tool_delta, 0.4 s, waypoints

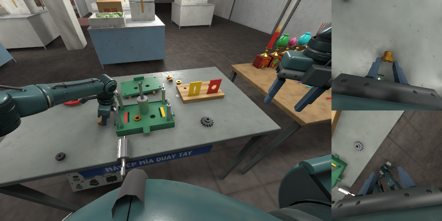R 317 225 258, 0 100 -1, 90 -1 -45, 60. L -300 474 412, -32 94 -8, -21 1 98, 35. Base. Head -12 45. Camera 1301, 0 70 71, 100 0 0

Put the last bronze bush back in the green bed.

R501500500500501500500 L513485473500500500497 B501500500 E504500
